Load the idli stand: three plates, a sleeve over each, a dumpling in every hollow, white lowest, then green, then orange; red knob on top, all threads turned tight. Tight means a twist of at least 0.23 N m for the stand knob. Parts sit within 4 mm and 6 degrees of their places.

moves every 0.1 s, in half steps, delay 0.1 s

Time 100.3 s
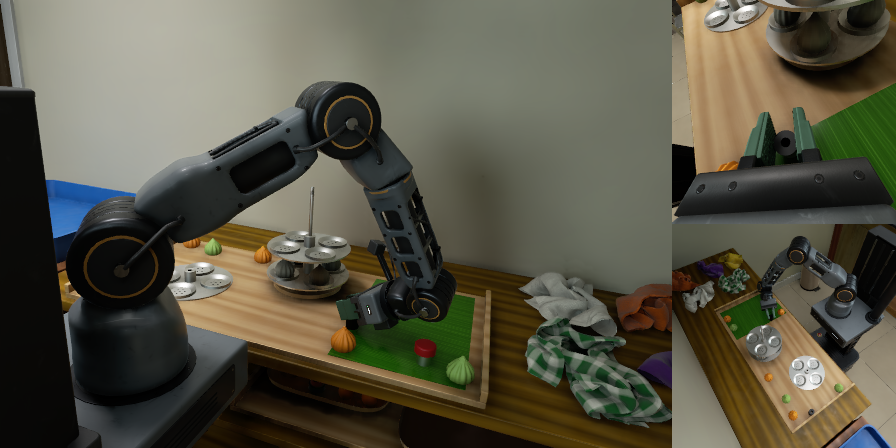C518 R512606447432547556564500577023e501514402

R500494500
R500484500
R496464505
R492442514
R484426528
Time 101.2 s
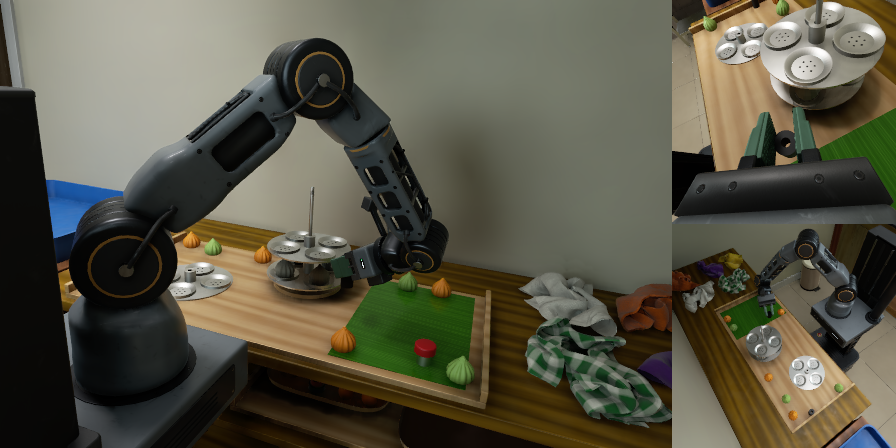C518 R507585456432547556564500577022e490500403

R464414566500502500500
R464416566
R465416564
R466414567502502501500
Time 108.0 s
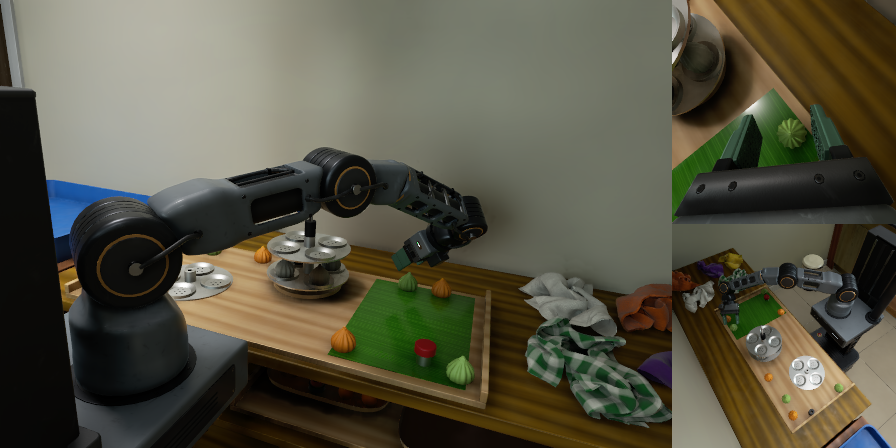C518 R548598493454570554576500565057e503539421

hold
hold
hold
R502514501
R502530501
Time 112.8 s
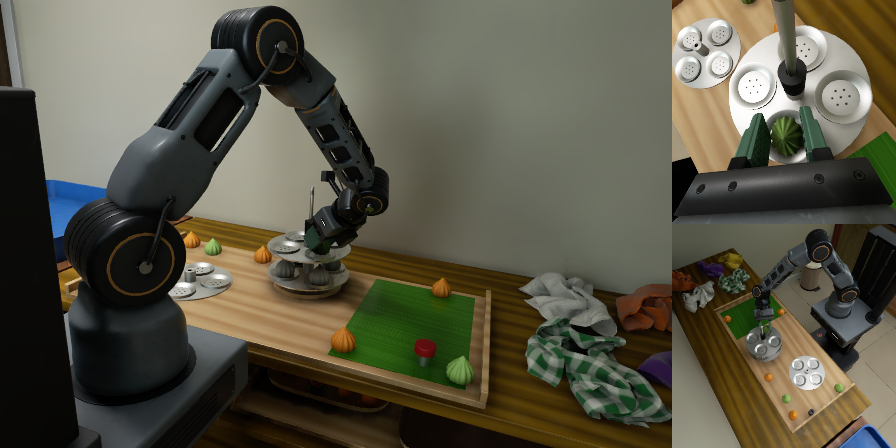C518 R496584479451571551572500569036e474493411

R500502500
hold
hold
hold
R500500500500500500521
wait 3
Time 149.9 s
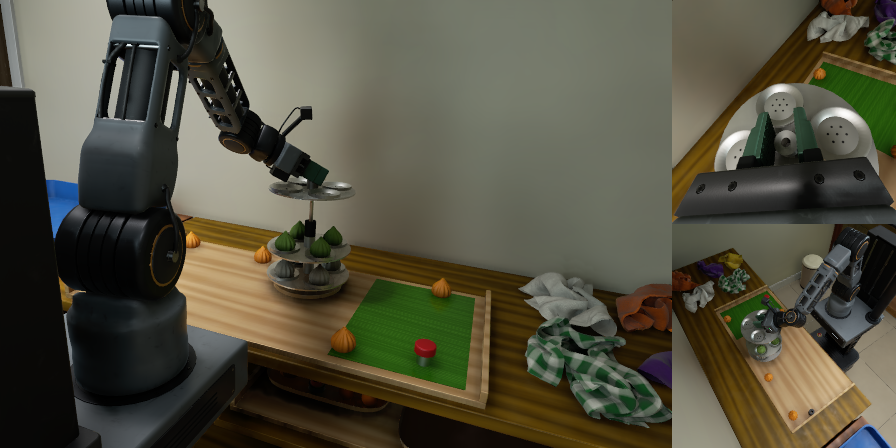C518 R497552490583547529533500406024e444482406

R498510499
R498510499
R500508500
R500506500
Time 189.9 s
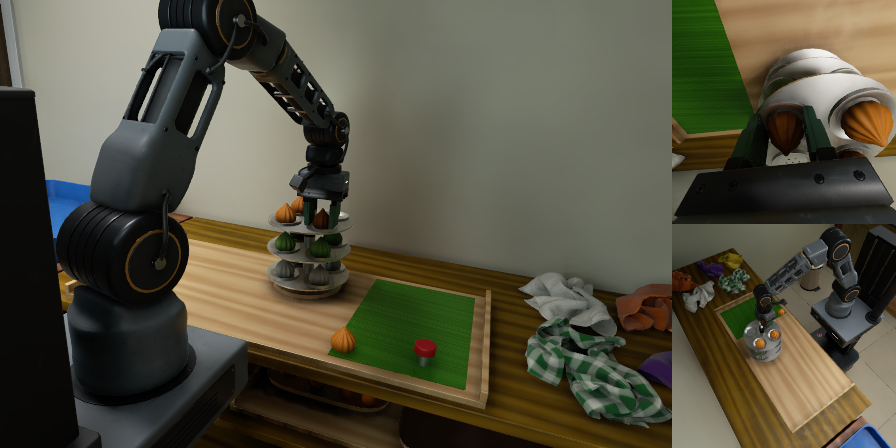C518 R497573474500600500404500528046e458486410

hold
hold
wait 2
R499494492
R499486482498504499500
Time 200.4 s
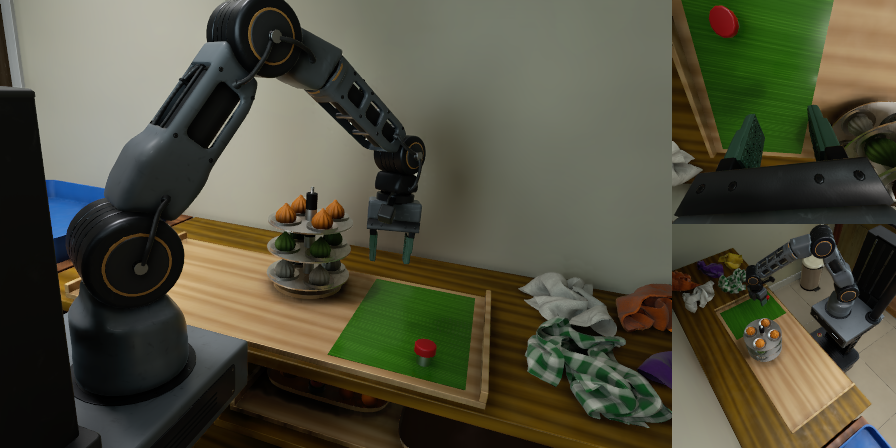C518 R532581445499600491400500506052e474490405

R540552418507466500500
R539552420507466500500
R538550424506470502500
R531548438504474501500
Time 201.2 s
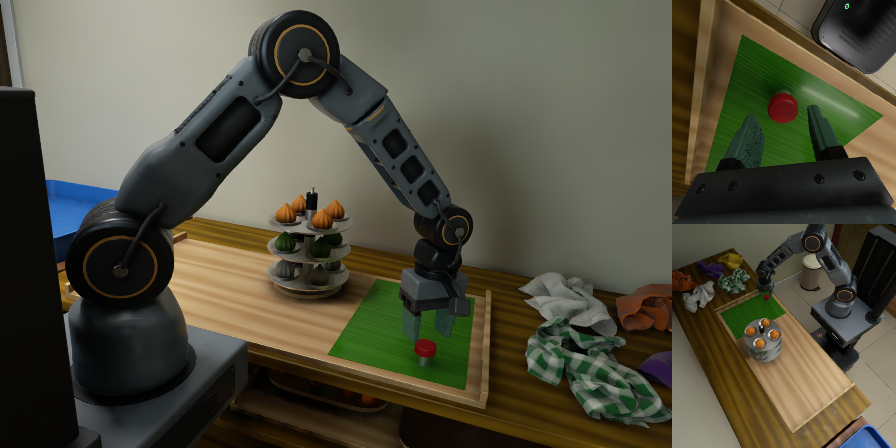C518 R546602417500600500406500467052e487496396

hold
hold
hold
R499514502
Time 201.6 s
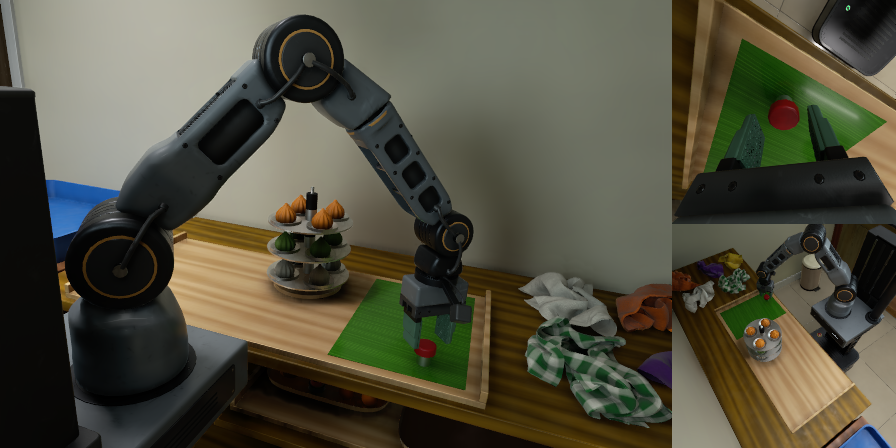C518 R546604417500600500406500466052e488496396

R499528502
R500532503
R502524501
R500514500
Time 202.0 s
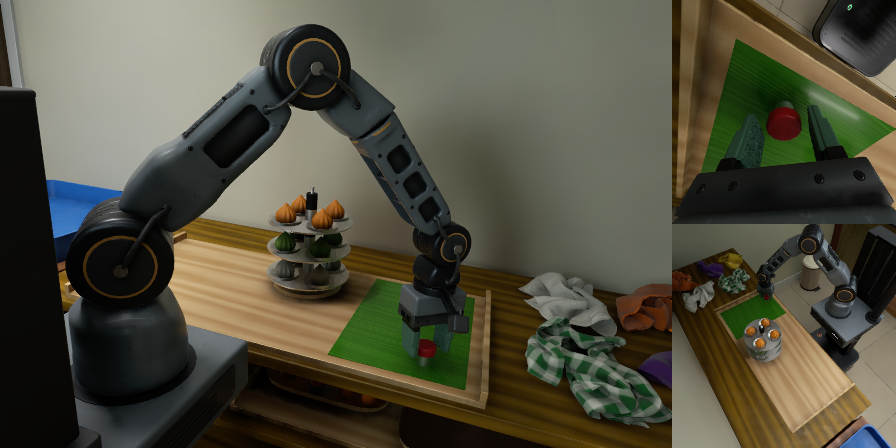C518 R546609417500600500406500466052e490499397

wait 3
R500500500500500500460
R500500500500500500460
R500500500500500500460
hold
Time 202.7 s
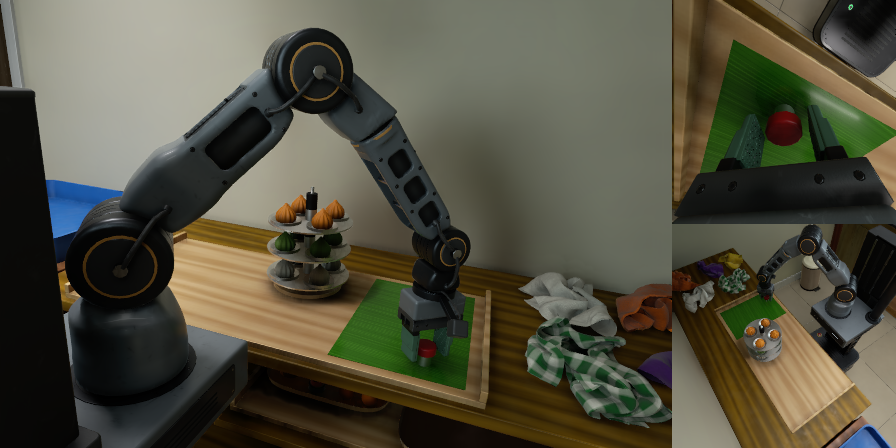C518 R546610417500600500406500466051e491500398

R500500500500500500460
R500500500500500500490
R500500500500500500490
R500500500500500500490
R499494502500500500490
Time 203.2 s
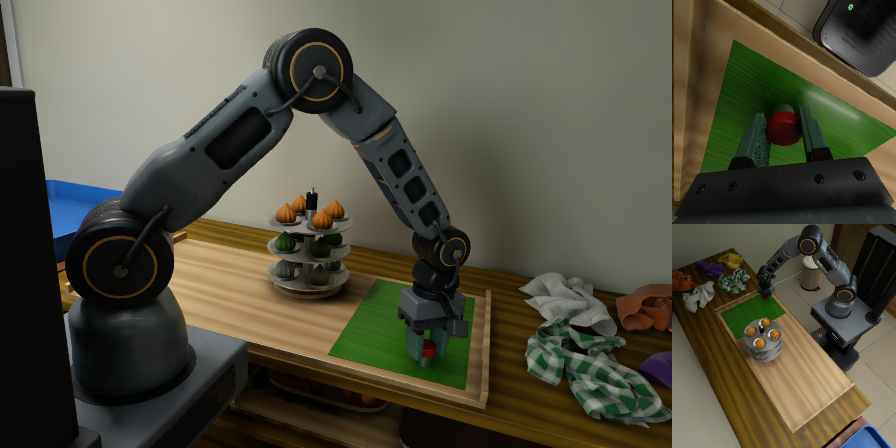C518 R546610417500600500406500466036e491500398

R499484502500498500500
R492468511500494500500
R482452524500488500500
R468438541500478500500
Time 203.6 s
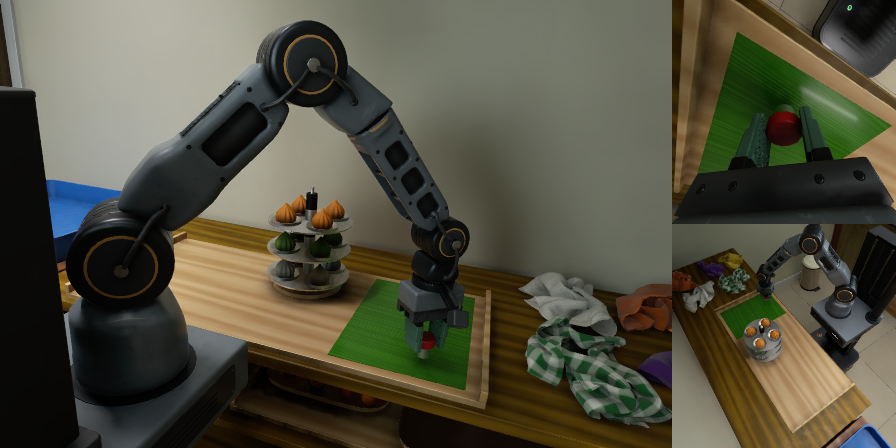C518 R545605419500600500407500463035e489498397

R456432557500470500500
R449430569500464500500
R445434571500462500500
R445436571500462503500
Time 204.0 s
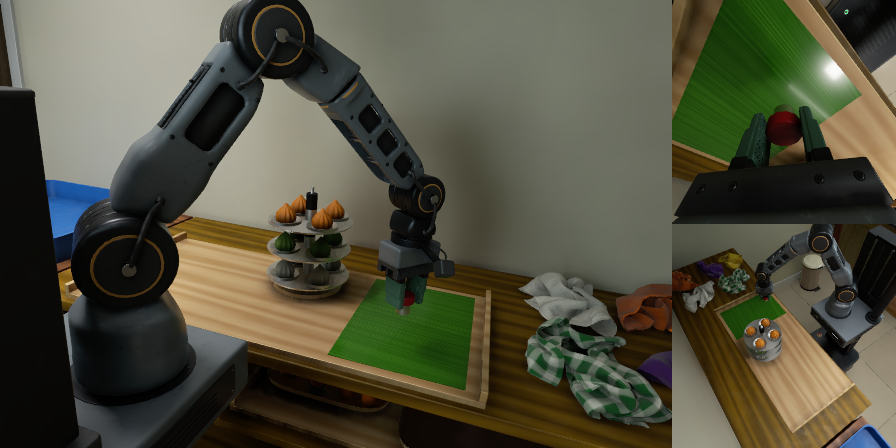C518 R535591431501600500418500443035e478490399

R444436573500462503500
R446436574500462500500
R446436574500462500500
R444434576500462500500
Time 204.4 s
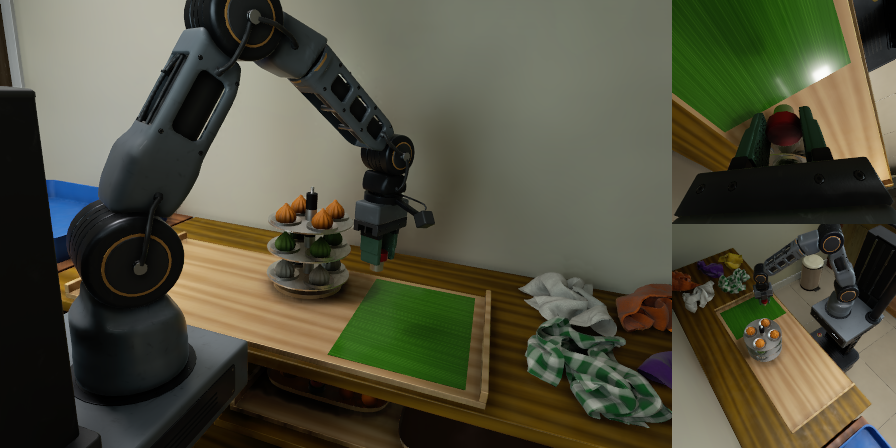C518 R522576449500600500439500420035e466485401

R444436576502462501500
R446436574502462501500
R446436574499460502500
R446438574499462502500
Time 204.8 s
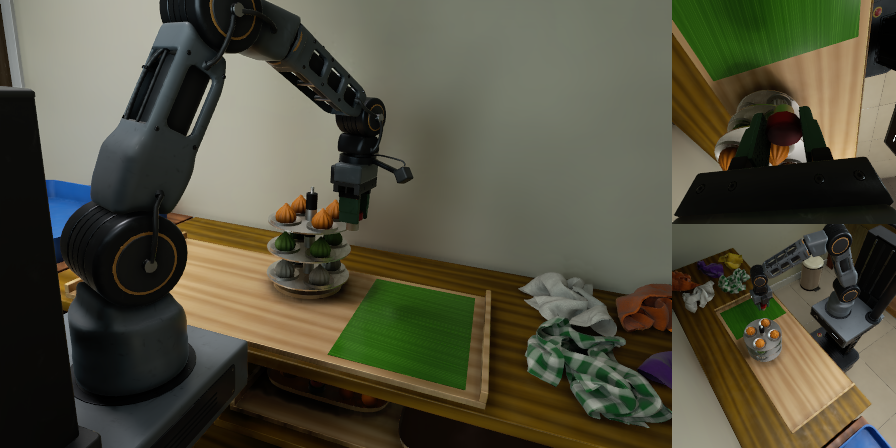C518 R512564462500600500461500408035e461484403

R443438575502462501500
R444440573502462501500
R445444571500462500500
R451456566500466500500
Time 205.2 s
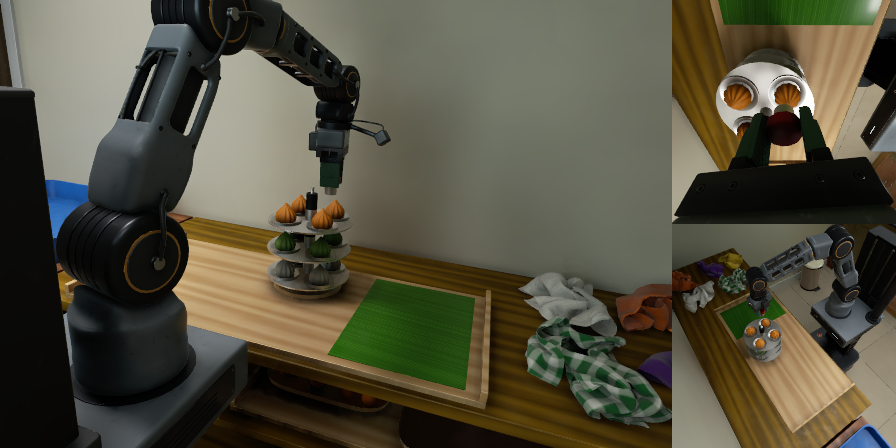C518 R500550478500600500489500401035e457484407

R461470553500474500500
R474486535502482501500
R485502521502488501500
R493508510
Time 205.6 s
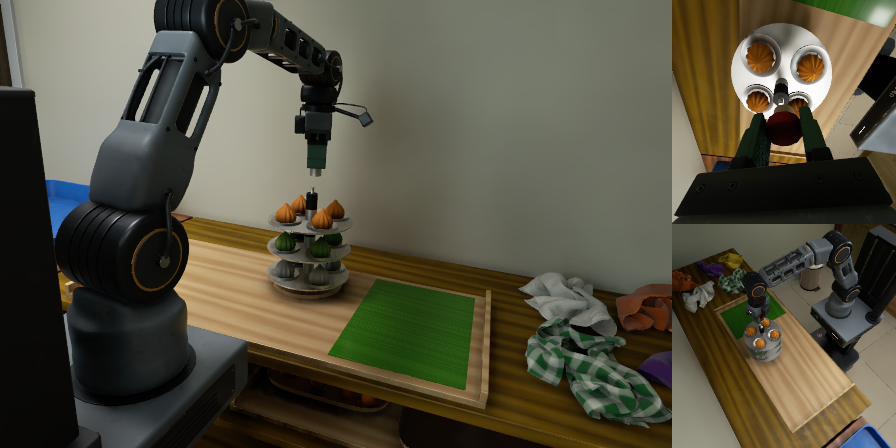C518 R492545488500600500507500400035e456486413

R498506503
hold
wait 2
R500502500
R500506500
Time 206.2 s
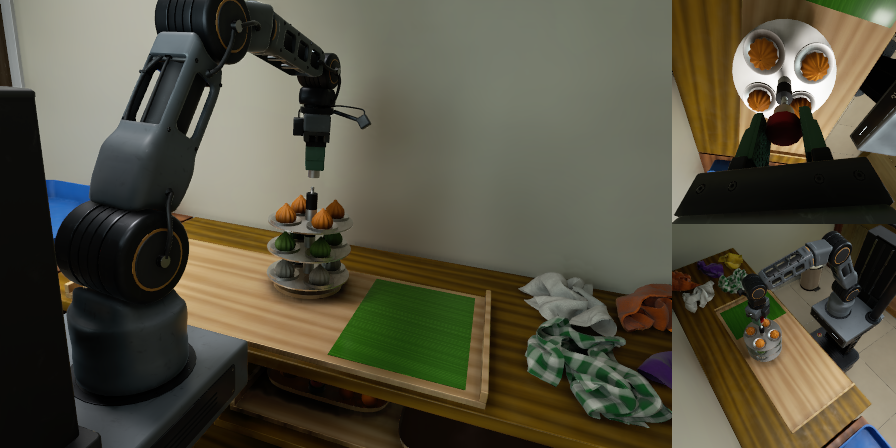C518 R492546489500600500508500400035e456487413

R498510499
R498512499
R500512500
R500512500
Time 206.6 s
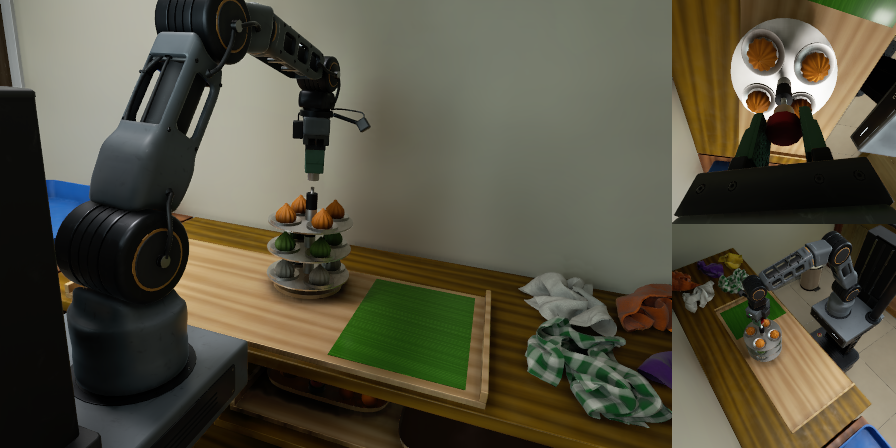C518 R491548489500600500508500400035e456487414

R500510500
R500510500
R500512500
R500512500
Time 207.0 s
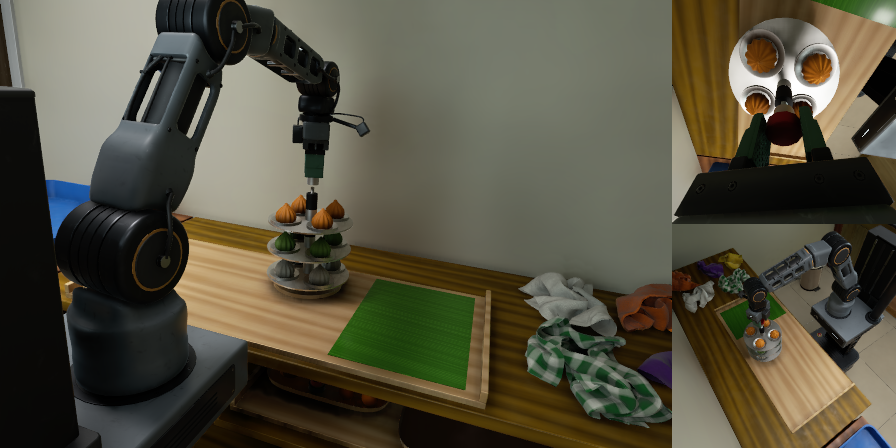C518 R491550489500600500508500400035e456487414

R500510500
R500510500
R500510500
R500510500
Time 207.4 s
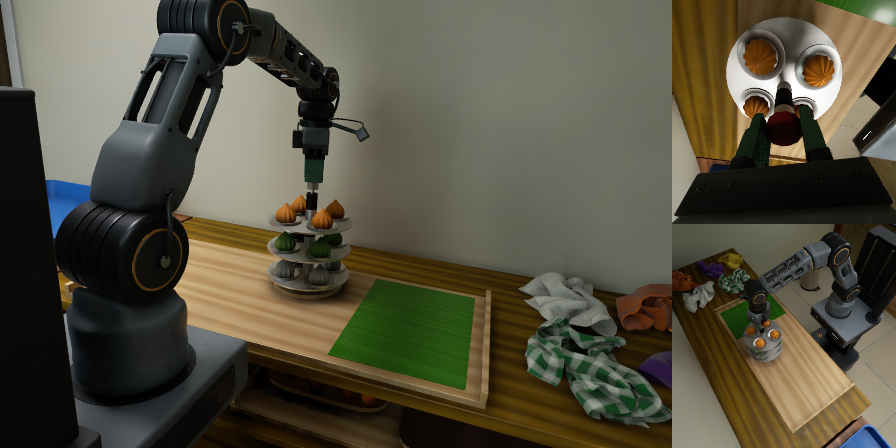C518 R491553489500600500508500400035e456487414

R500508500
hold
hold
R500504500500520500500
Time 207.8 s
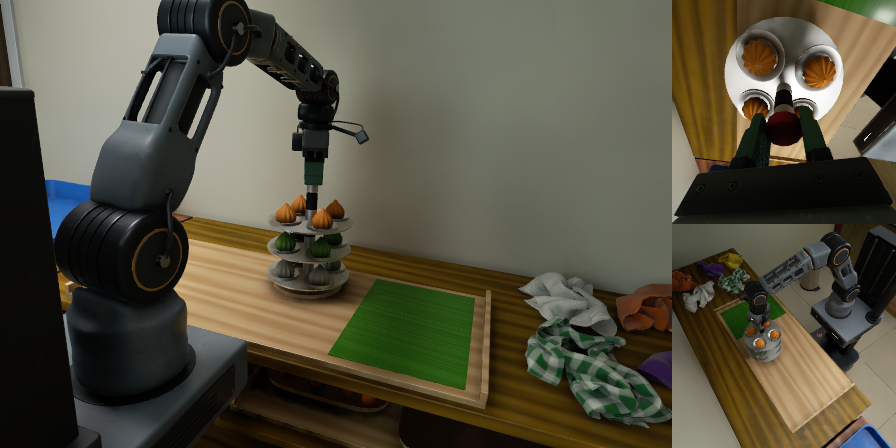C518 R491554489500600500508500400035e456487414

R500504500500560500500
R500502500500588500500
R500502500500598500500
R500502500500600500500
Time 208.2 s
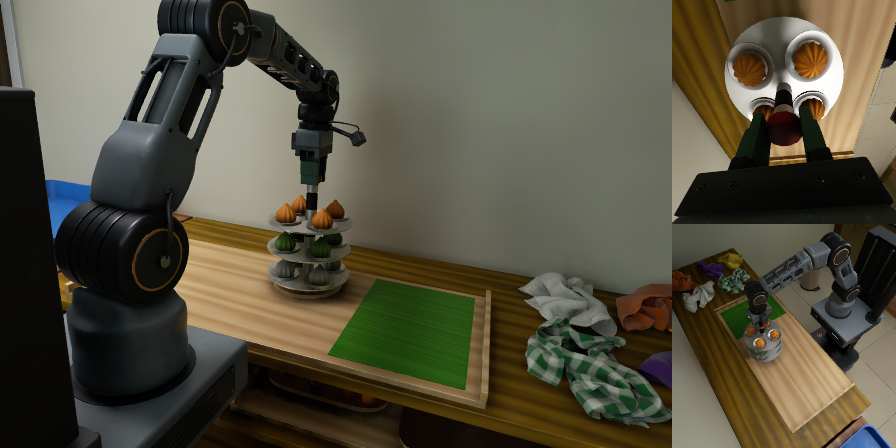C518 R491554489500600500464500407035e456487414

R500502500500600500500
R500500500501598498500
R500502500501598498500
R500500500501600498500
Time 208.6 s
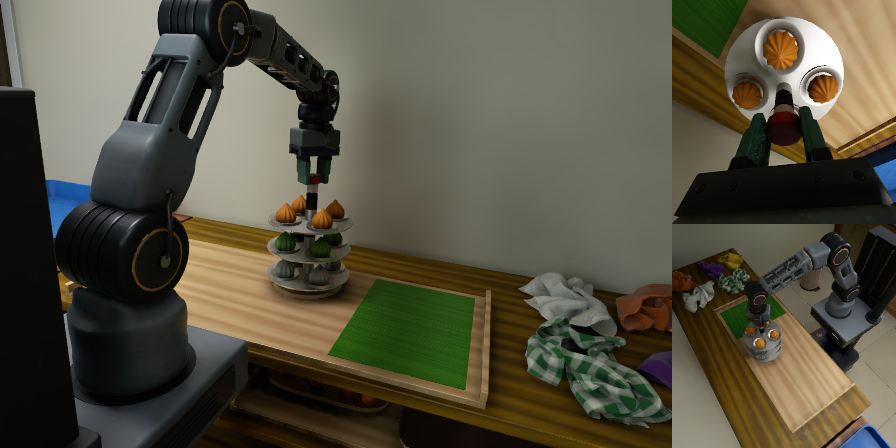C518 R491554489499600500411499455035e456487414

R500500500501600498500
R500502500501598498500
R500502500501598498500
R502502501500600497500
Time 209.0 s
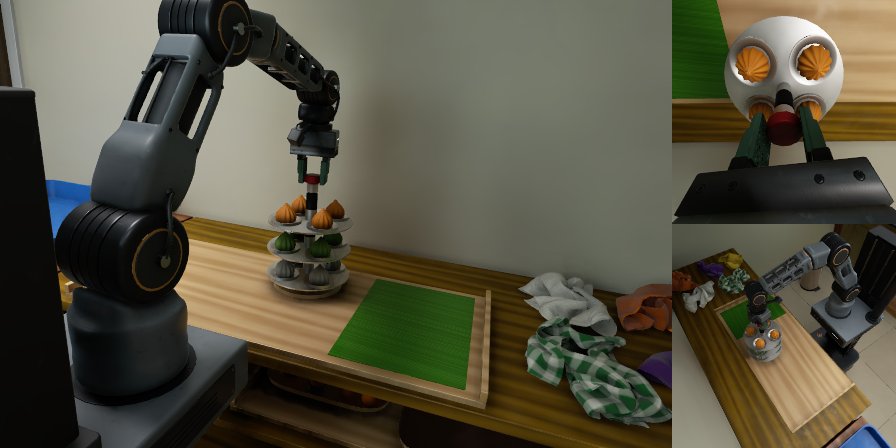C518 R491554489499600500403499525035e456487414

R502500501500598497500
R503502500500598497500
R501502498500598497500
R501502498500598497500
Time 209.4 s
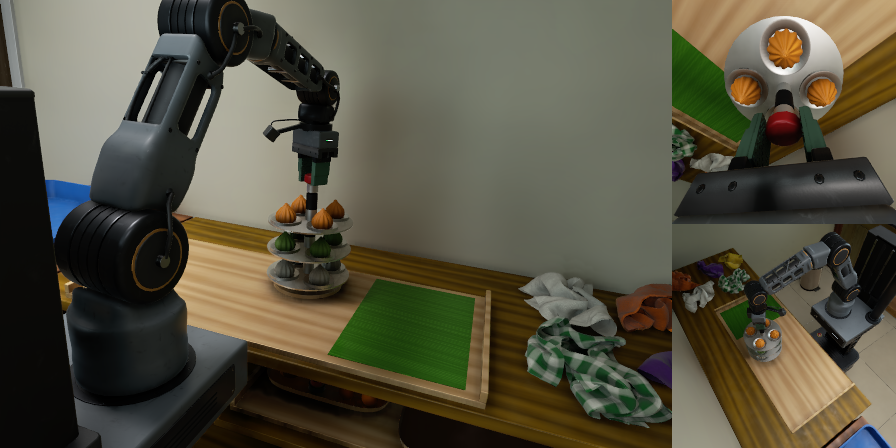C518 R491554489499600501451499587035e456487414

R500502500500600497500
R500502500500598497500
R501500498498598499500
R501502498498598499500
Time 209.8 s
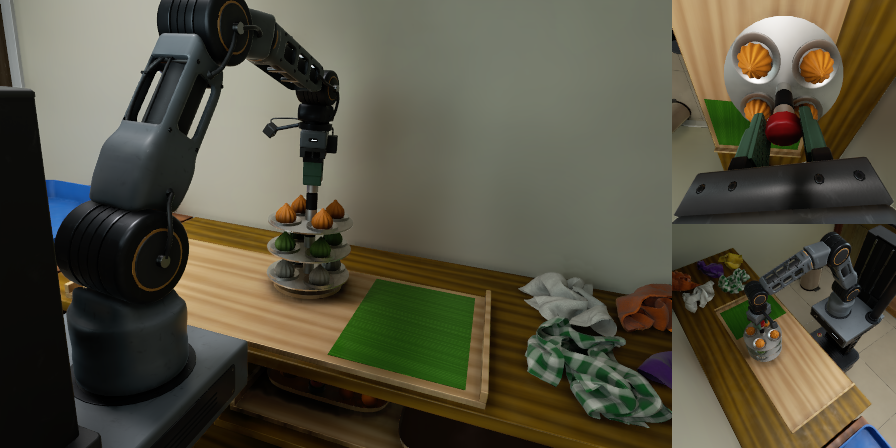C518 R491554489500600501513499599035e456487414

R501502498498598499500
R501502498498598499500
R501502498498600499500
R501502498498600499500
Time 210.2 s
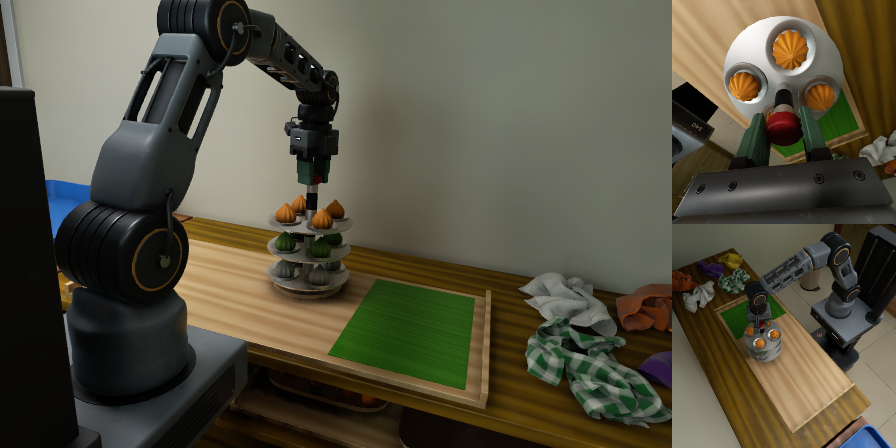C518 R491554489500600501575500566035e456487414

R501502498498600499500
R501502498500600500500
R501500498500594500500
R501500498498562499500
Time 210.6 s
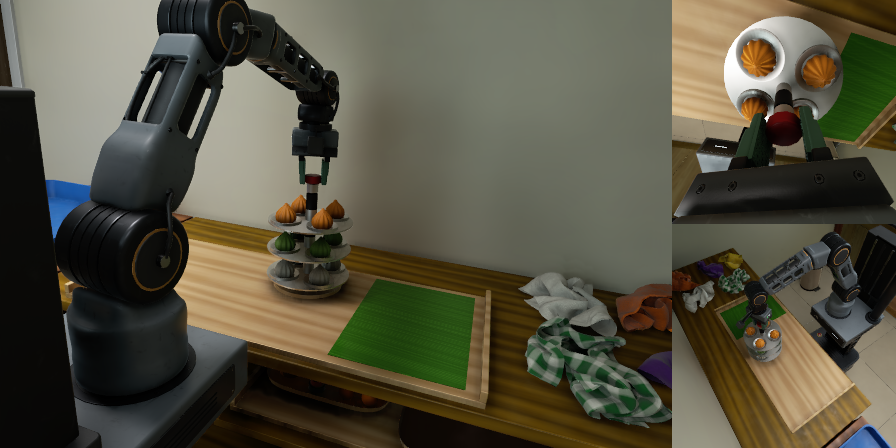C518 R491554489500600500600500500035e456487414

hold
R501500498500504500500
hold
R500500500500500500511
R500498500
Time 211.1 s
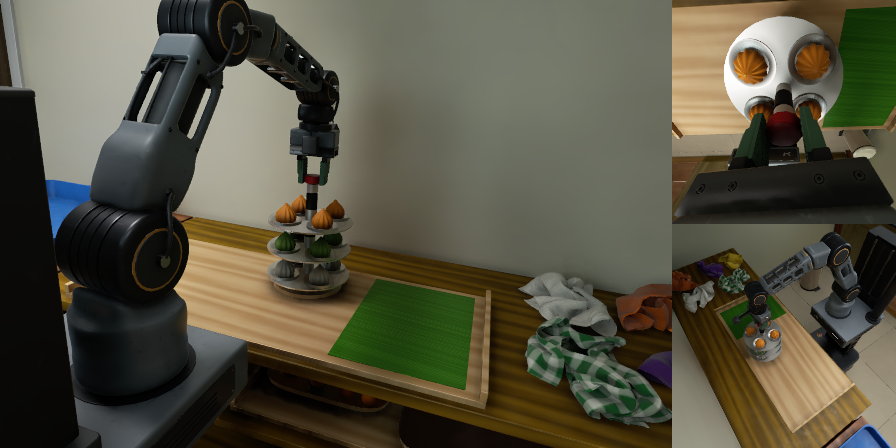C518 R491554489500600500598500480035e456487414

hold
hold
R501498498500494500500
R500498500498458499500
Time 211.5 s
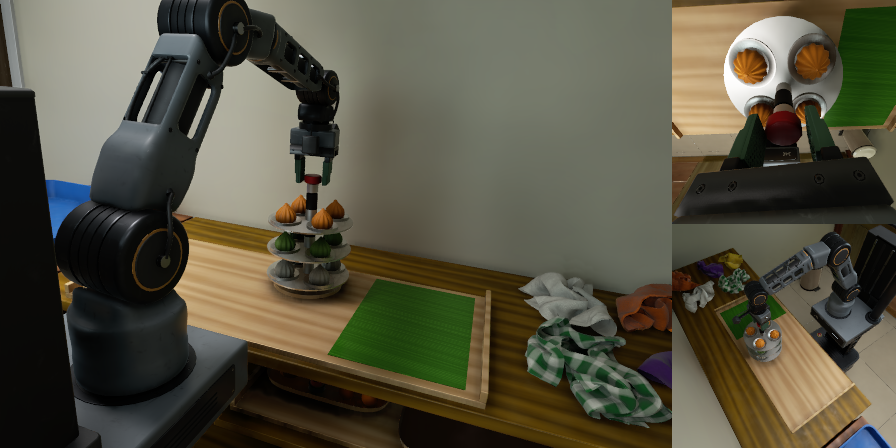C518 R491554489500600500598500481046e456487414

R500500500498416499500
R500500500500394500500
R500500500499388502500
R500500500499386502500
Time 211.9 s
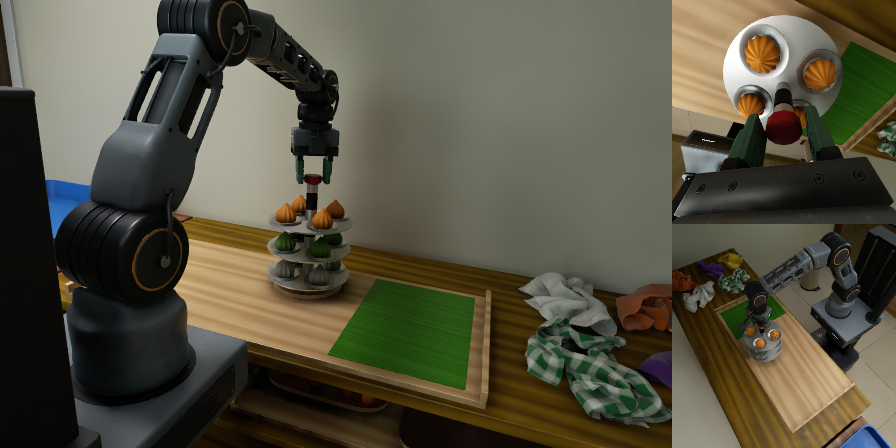C518 R491554489500600500595500530046e456487414

R500500500500388500500
R500500500500388500500
R500500500499388502500
R502500501499386502500
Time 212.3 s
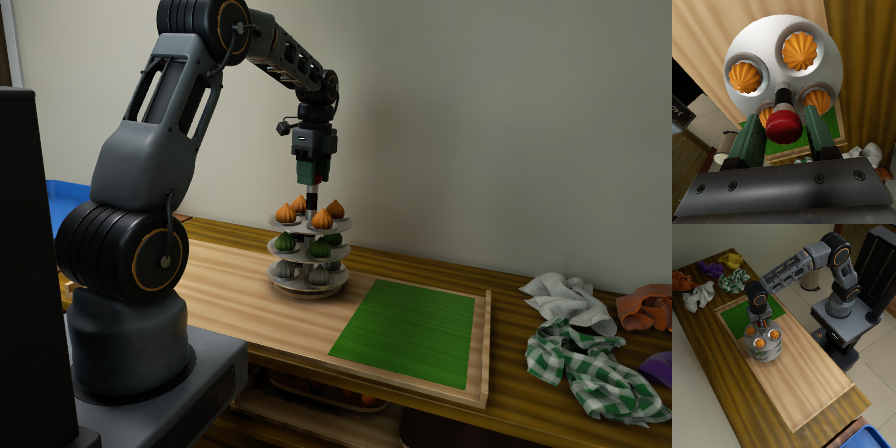C518 R491554489500600500533500594046e456487414

R502500501500388500500
R500500500500388500500
R498500499500388500500
R500500500499388502500
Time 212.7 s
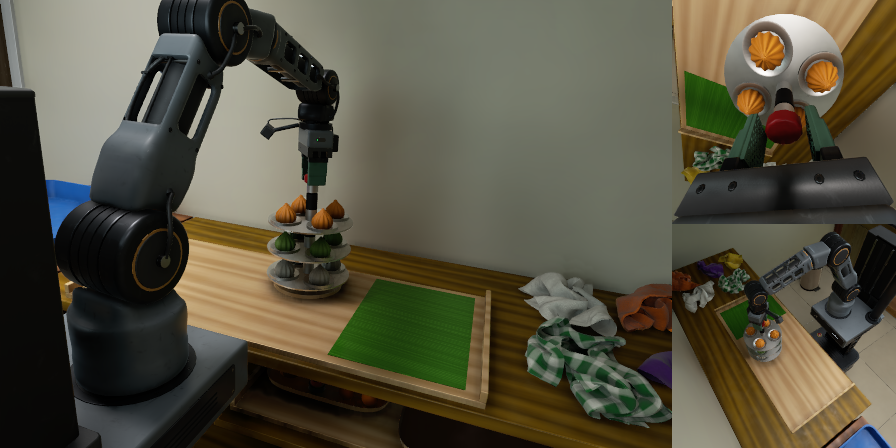C518 R491554489500600500453500588046e456487414

R500500500499388502500
R500500500500388500500
R500500500500388500500
R500500500500388500500
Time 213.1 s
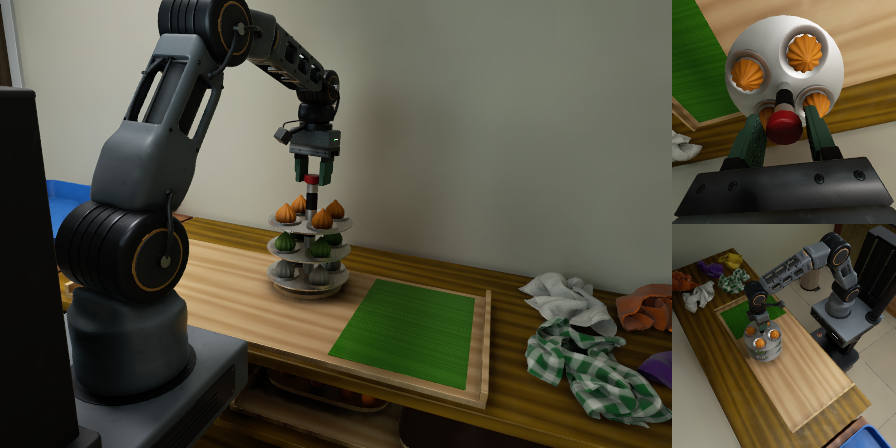C518 R491554489500600500407500536046e456487414

R500500500500388500500
R500500500500386500500
R500500500498386499500
R500500500498388499500
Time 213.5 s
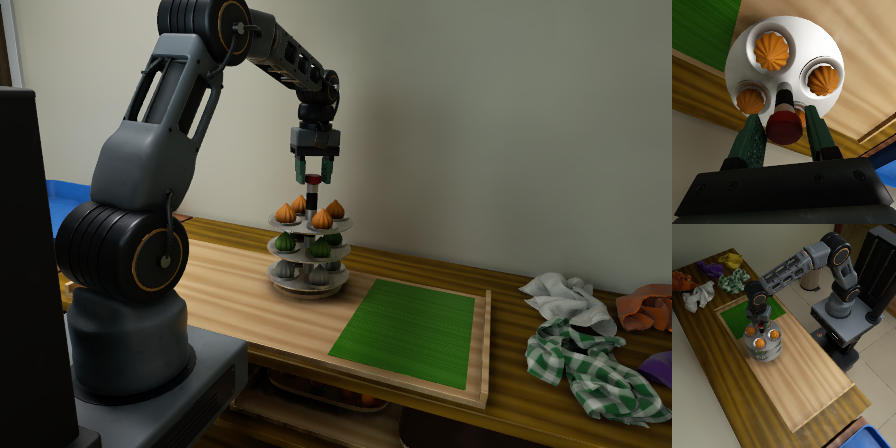C518 R491554489500600500410500456046e456487414

R500500500499388502500
R501500498499388502500
R500500500500388500500
R500500500500388500500
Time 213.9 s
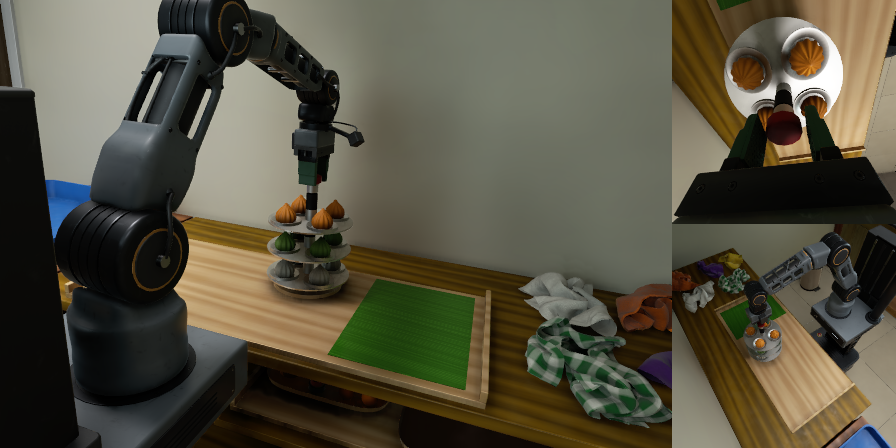C518 R491554489500600500472500404046e456487415

R500498500500388500500
R500500500500388500500
R500500500500392500500
R500500500500428500500
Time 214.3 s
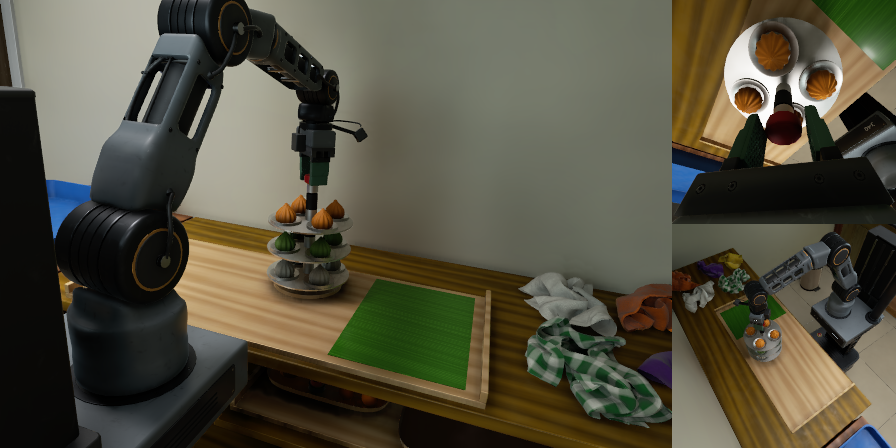C518 R491554489500600500551500414046e456487414

hold
R500500500500496500500
hold
R500500500500500500460
R500500500500500500460
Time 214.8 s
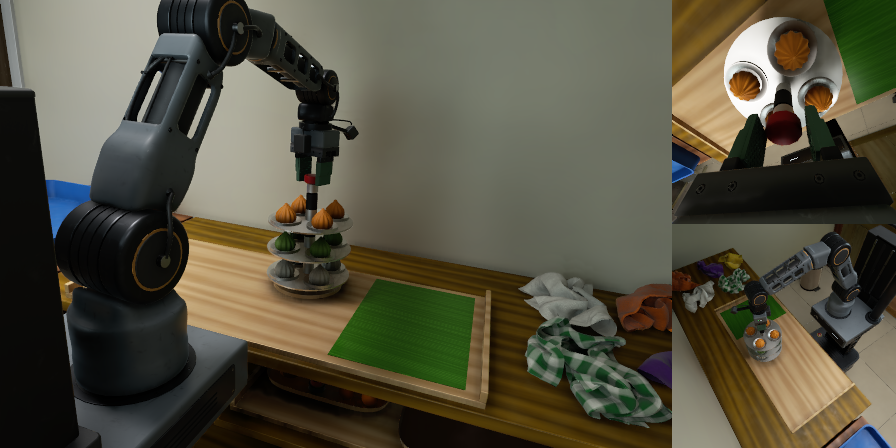C518 R491554489500600500575500434046e456487414

R500500500500500500460
hold
R501500498500500500462
hold
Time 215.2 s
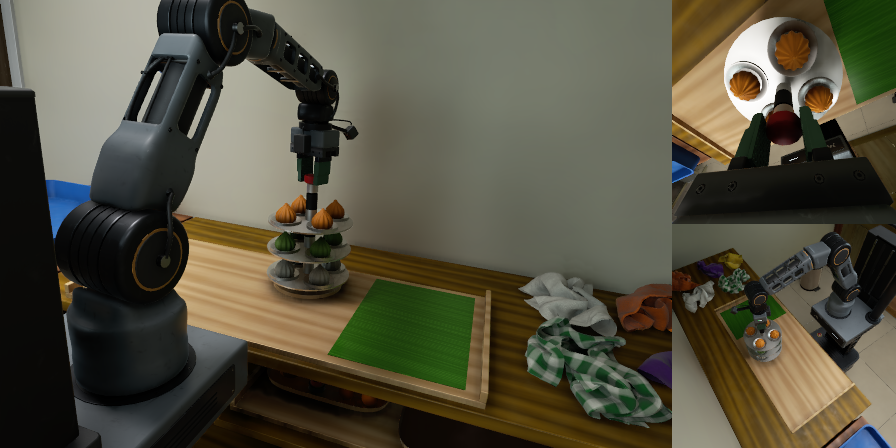C518 R491554489500600500575500434035e456487414

R500500500500506500500
R500500500500542500500
R500500500500584500500
R500500500500606500500
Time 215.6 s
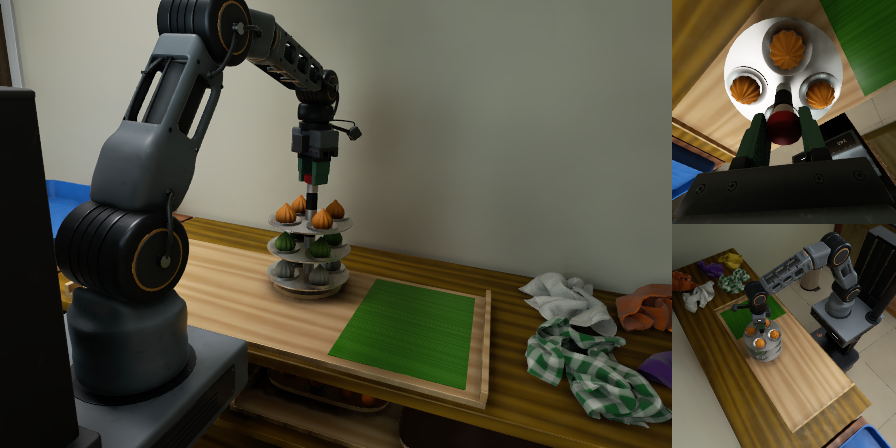C518 R491554489500600500560500420034e456487414

R500500500500612500500
R500500500500612500500
R500500500501612498500
R500500500501614498500
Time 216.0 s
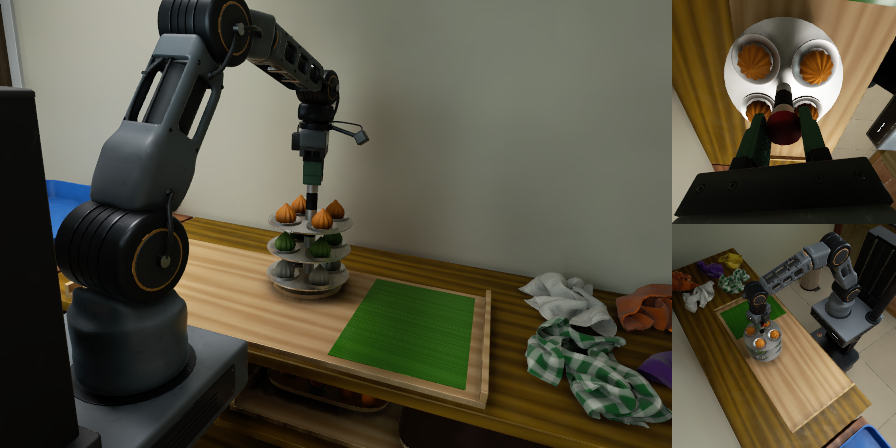C518 R491554489500600500484500401034e456487415

R500500500501614498500
R500500500501612498500
R500500500501612498500
R500500500501614498500
